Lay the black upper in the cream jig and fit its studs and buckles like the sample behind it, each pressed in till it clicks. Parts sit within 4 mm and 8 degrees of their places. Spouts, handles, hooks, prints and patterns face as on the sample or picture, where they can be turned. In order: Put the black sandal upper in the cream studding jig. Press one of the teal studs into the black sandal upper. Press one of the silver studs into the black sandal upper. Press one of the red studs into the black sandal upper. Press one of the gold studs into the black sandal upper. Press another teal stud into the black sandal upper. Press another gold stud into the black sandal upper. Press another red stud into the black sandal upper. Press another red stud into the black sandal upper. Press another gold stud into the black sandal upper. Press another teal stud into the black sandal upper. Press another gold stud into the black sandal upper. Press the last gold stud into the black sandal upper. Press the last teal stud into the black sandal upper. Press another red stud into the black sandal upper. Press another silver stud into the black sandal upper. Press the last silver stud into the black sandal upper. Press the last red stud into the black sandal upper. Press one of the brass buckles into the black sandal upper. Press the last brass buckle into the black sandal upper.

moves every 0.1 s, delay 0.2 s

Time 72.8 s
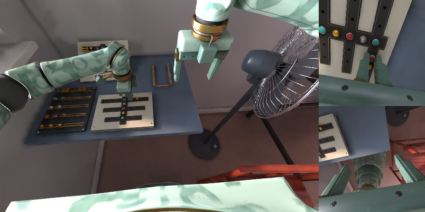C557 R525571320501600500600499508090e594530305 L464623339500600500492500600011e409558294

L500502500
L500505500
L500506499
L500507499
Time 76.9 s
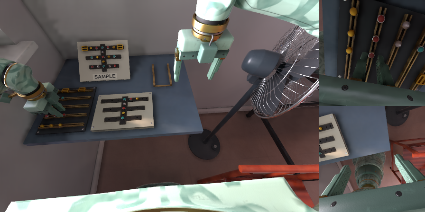C557 R525571319501600500600500508090e594529305 L393622317500600500492500600019e367549252

L500510500
L500506500
hold
L500500499
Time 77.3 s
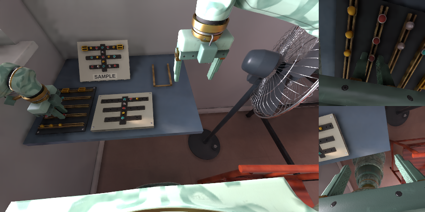C557 R525571319501600500600500508090e594529305 L393626317500600500492500600019e368551253

L500499499501500500481
hold
L500500500500500500500
hold
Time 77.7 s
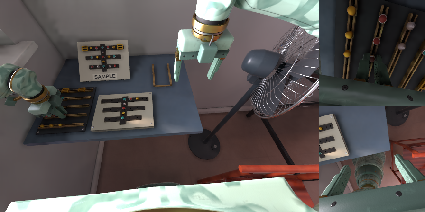C557 R525571319501600500600500508090e594529305 L393626317500600500492500600011e367551252

L500499499
L500494499
L502487500
L511482504
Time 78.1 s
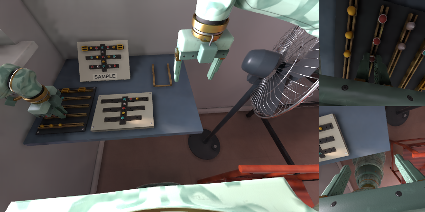C557 R525571319501600500600500508090e594529305 L393625316500600500492500600011e367550252

L522481508
L535487512
L544496515
L547499517
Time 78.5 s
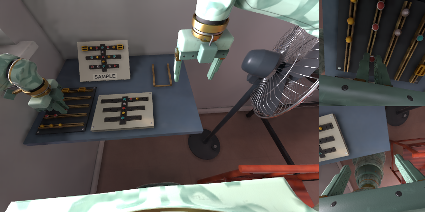C557 R525571319501600500600499508090e594529305 L402618320500600500492500600011e370550258

L547499517
L547499516500500499500
L547500516
L547500517
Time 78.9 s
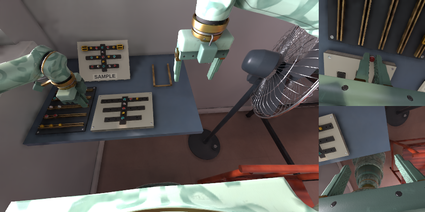C557 R525571319501600500600499508090e594529305 L423618328500600500492500600011e379553272

L546500517
L543501515
L537504512
L522508507
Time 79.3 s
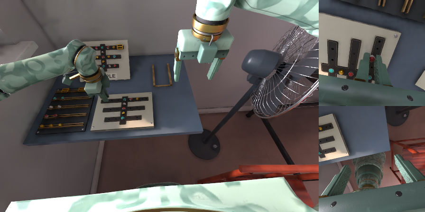C557 R525571319501600500600499508090e593529305 L442619336500600500492500600011e393555285

L509510503
L502507500
hold
hold
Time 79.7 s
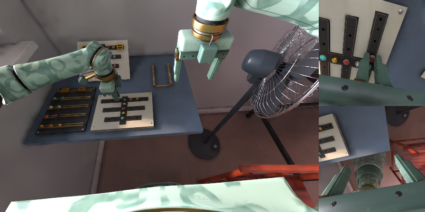C557 R525571319501600500600499508090e594529305 L449622338500600500492500600011e398557288

hold
L499502500
L499504500
L500505499
L500506499
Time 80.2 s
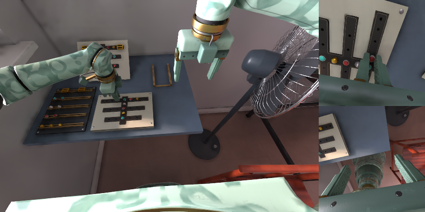C557 R525571319500600500600500508090e594529305 L448623338500600500492500600011e398558288

L500510499
L500513500
L500513499
L500513499499500500500
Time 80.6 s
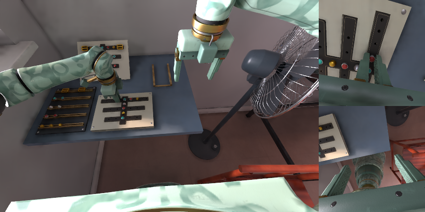C557 R525571320500600500600500508090e594529305 L448625338500600501492499600011e398559288

hold
hold
L500506500
L500501499500500500510
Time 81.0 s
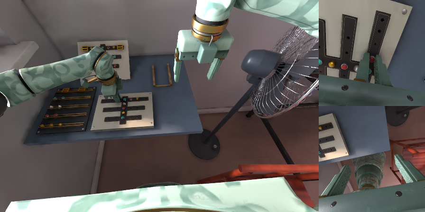C557 R525571320500600500600500508090e593530305 L448626339500600500492500600011e399559289

L500500499500500500508
hold
L500500500
L500499500
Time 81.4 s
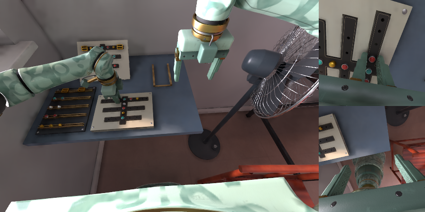C557 R525571319500600500600500508090e594529305 L448626338500600500492500600019e398559288

L500494500
L498487499
L487484492
L475485485
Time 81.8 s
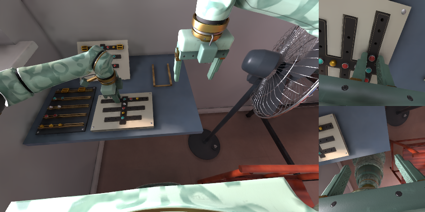C557 R525571319500600500600500508090e594529305 L448623338500600500492500600019e398557288

L465490480
L459496476
L456500473
L456501473
